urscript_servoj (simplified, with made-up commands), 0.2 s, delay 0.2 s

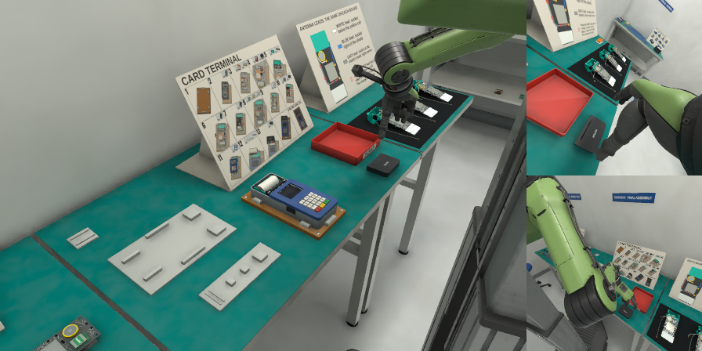R joints -47 40 119 -91 133, 122 -422 950, 0 0 -100, -30 -95 0, 96, tips 15 -10 124, 23 104 125, 6 105 125, -10 40 66. Torso joints 935. Base. Camera 99 566 1443, 29 -77 -57, -94 -35 0
servoj([-0.8280, 0.7038, 2.0747, -1.5915, 2.3271])
rq_move(0)
set_thumb([0.015, -0.010, 0.124])
set_index([0.023, 0.104, 0.125])
set_middle([0.006, 0.105, 0.125])
set_ring([-0.010, 0.040, 0.066])
set_torso([0.935])
set_base([0.000, 0.000, 0.0000])

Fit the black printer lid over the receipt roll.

servoj([-0.8284, 0.7076, 2.0794, -1.5993, 2.3274])
set_thumb([0.015, -0.011, 0.124])
set_index([0.023, 0.105, 0.125])
set_torso([0.924])
set_base([0.000, 0.000, 0.0002])
